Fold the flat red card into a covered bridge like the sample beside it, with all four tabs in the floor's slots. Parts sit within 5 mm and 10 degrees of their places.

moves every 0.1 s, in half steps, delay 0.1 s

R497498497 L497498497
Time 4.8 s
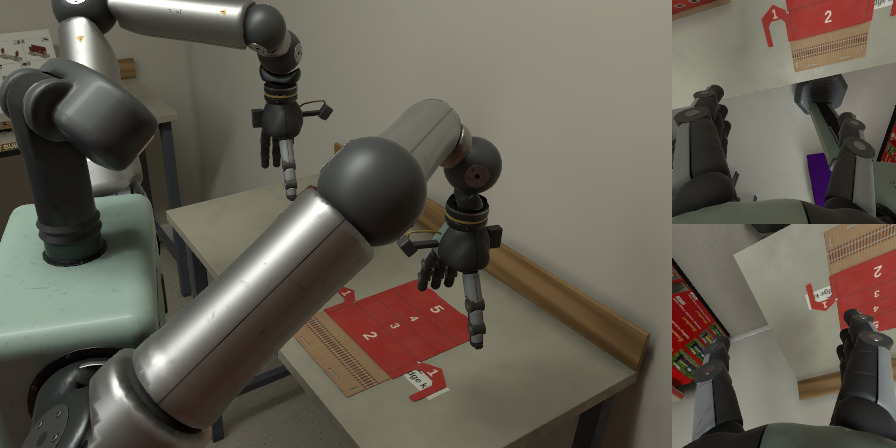C529 R546645447500600500474500596126t500425645i523574647m500574647r477574647e508565380 L477629526499600500526500403126t500576645i523426647m500426647r477426647e401549512

R497492497 L497492497
R497480497e500484506 L499480496e506482500
R499468496e503470503 L499468496e506468503
R499466496e503468503 L497466497e504464504
R497478497e501480504 L497478497e506478503
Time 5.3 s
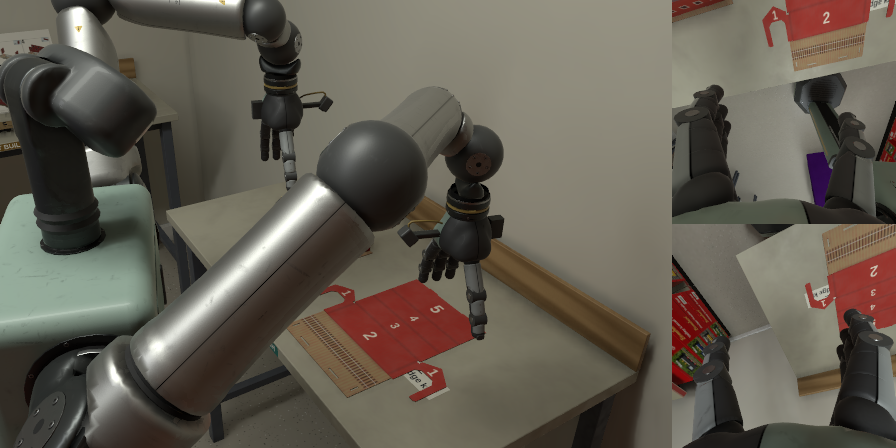C529 R546641447500600500474500596126t500425645i523574647m500574647r477574647e508561380 L477624526499600500526500403126t500576645i523426647m500426647r477426647e401545512

hold
hold
hold
hold
hold
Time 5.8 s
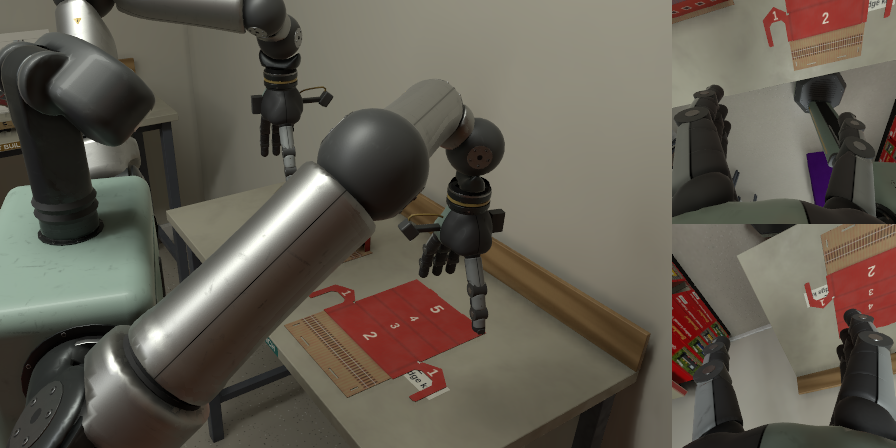C529 R546639447500600500474500596126t500425645i523574647m500574647r477574647e508558380 L477622526499600499526500403126t500576645i523426647m500426647r477426647e401542513

B499502500
B497509502
B493519504
B488530506
L491500508 B484540507
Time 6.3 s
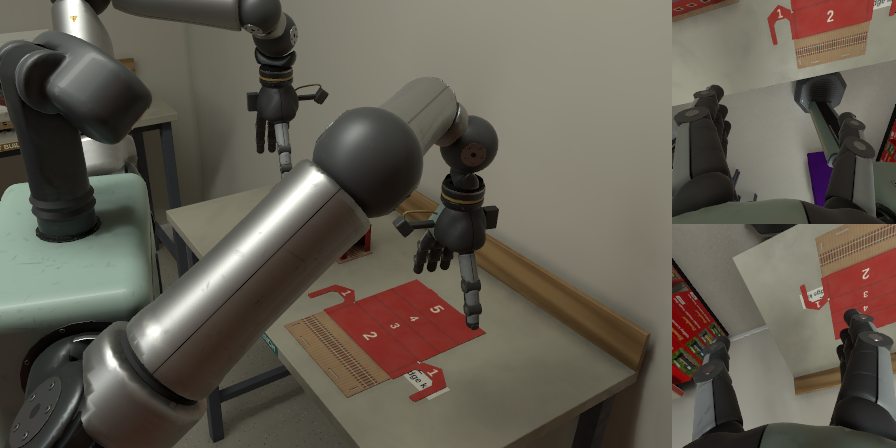C529 R543639451499600500473499596126t500425645i523574647m500574647r477574647e506558384 L473622530499600500527500404126t500576645i523426647m500426647r477426647e398542516

B482548509
B479554511
B478557511
B478557511
B478557511
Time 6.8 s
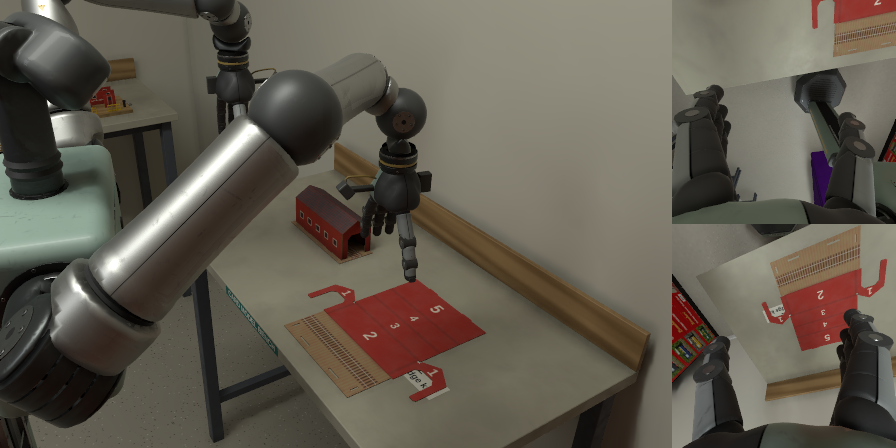C529 R522639482500600500469500595126t500425645i523574647m500574647r477574647e489558409 L450622558499600499530500405126t500576645i523426647m500426647r477426647e377542538

B479554511
B481549510
B483542508
B486536506
B491525505
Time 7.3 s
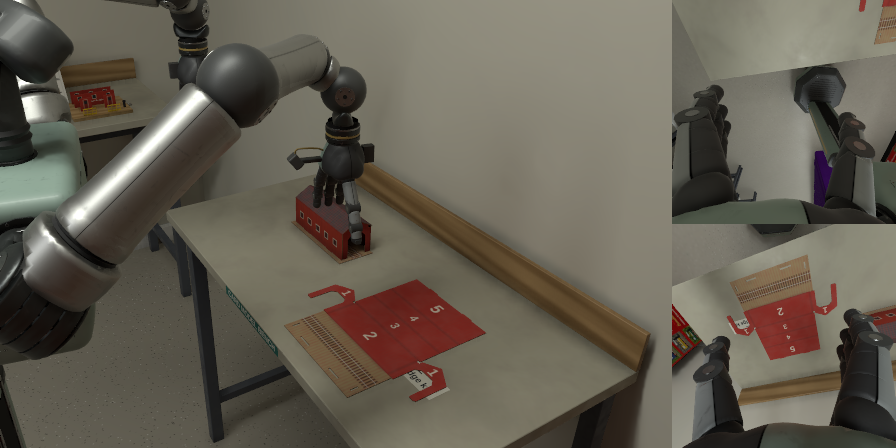C529 R502639508500600500466500594126t500425645i523574647m500574647r477574647e471558436 L427622582499600499534500406126t500576645i523426647m500426647r477426647e354542560

B495514503
hold
hold
hold
hold
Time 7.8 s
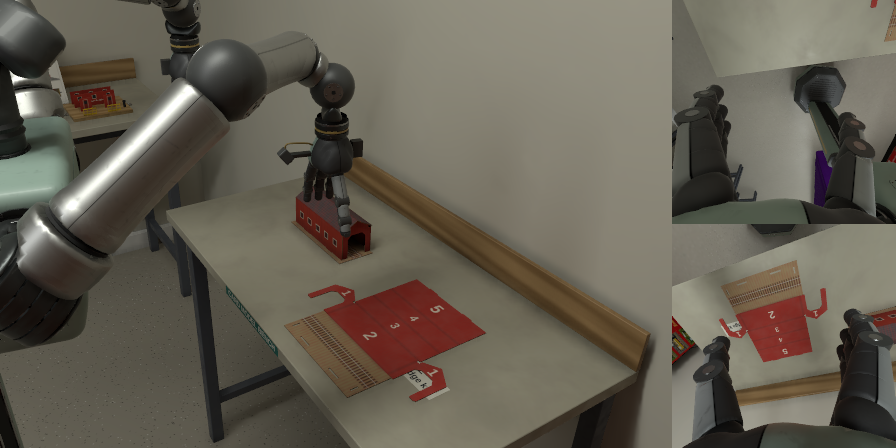C529 R499639513500600500465500594126t500425645i523574647m500574647r477574647e467558443 L423622585499600500534500406126t500576645i523426647m500426647r477426647e349542566

hold
hold
hold
hold
hold
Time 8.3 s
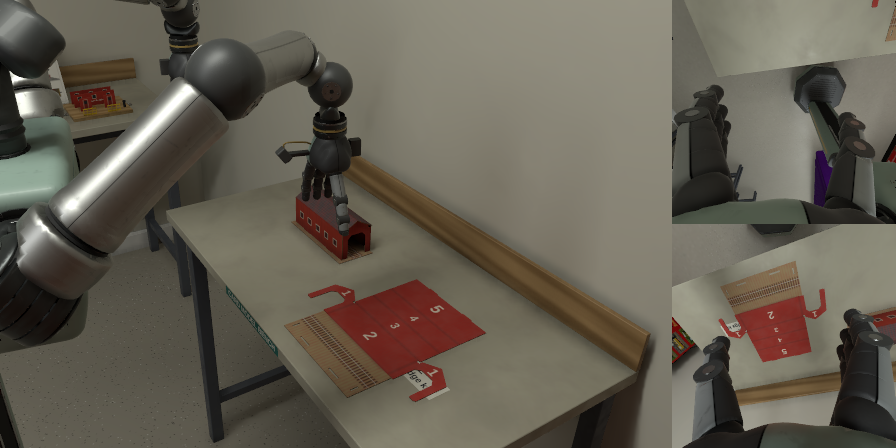C529 R498639514500600500465500594126t500425645i523574647m500574647r477574647e466558443 L422622586499600499534500406126t500576645i523426647m500426647r477426647e348542566

hold
E495499
E474495
E442489
E410483
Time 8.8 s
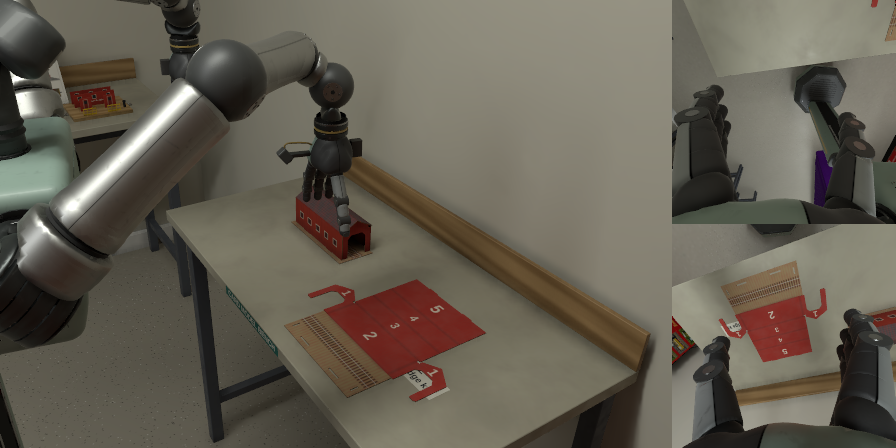C529 R498639513500600500465500594126t500425645i523574647m500574647r477574647e466558443 L422622586499600499534500406126t500576645i523426647m500426647r477426647e348542566

R499498496 E389478
E384477
E398480
E428486
hold
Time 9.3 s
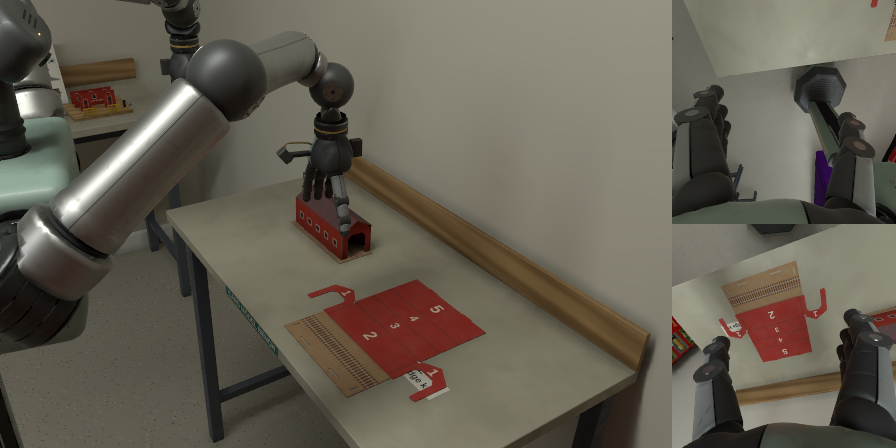C529 R498639513500600500465500594126t500425645i523574647m500574647r477574647e466558443 L423622586499600499534500406126t500576645i523426647m500426647r477426647e348542566

hold
hold
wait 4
Li500498499r500498499
Li500490495r500490495
Li500486493r500486493
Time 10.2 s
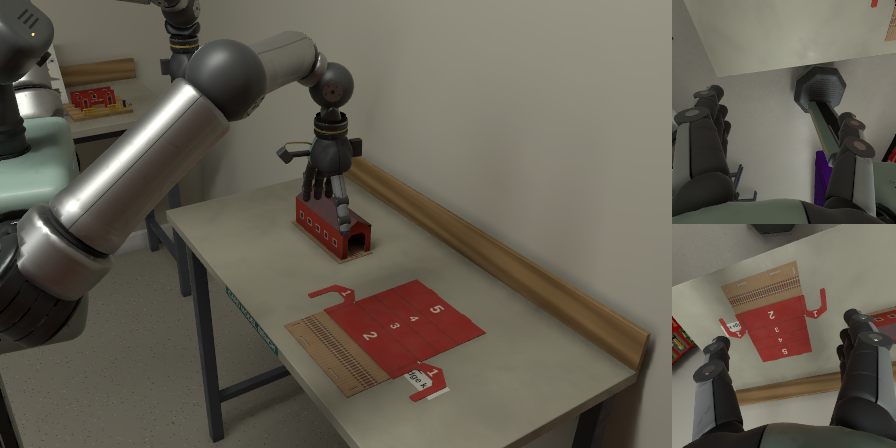C529 R498639513500600500465500594126t500425645i523574647m500574647r477574647e466558443 L423622586499600499534500406126t500576645i523426646m500426647r477426646e348542566

Li500480489r500480489
Li500484491r500484491
Li500487491r500487491
Li500491492r500491492
hold
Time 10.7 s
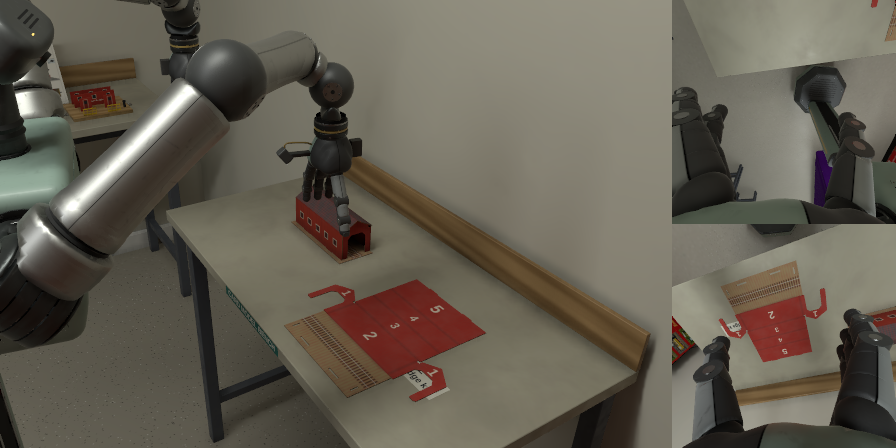C529 R498639513500600500465500594126t500425645i523574647m500574647r477574647e466558443 L423622586499600499534500406126t500576645i523404634m500426647r477404634e348542566

hold
Ri500503499r500503499
Ri500511495r500511495 Li500499500r500499500
Ri500517491r500517491
Ri500520489r500520489
